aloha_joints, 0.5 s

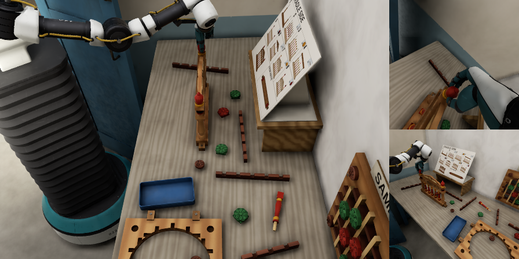R joints 62 15 44 42 -93 -67, 637 -284 241, 0 0 -100, 47 88 0, 25, tips 15 26 124, 24 65 126, 6 66 125, -10 42 56, -22 41 51. Torso joints 448. Base. Camera 13 -1303 1024, 33 60 -73, 84 -54 -6
[1.082, 0.261, 0.762, 0.738, -1.628, -1.172, 0.26, 0.015, 0.026, 0.124, 0.024, 0.065, 0.126, 0.006, 0.066, 0.125, -0.010, 0.042, 0.056, -0.022, 0.041, 0.051, 0.448, 0.000, 0.000, 0.000]

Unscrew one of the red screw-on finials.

[1.067, 0.263, 0.791, 0.737, -1.630, -1.141, 0.11, 0.015, 0.032, 0.123, 0.023, 0.061, 0.125, 0.006, 0.063, 0.124, -0.011, 0.043, 0.056, -0.021, 0.041, 0.051, 0.448, 0.000, 0.000, 0.000]
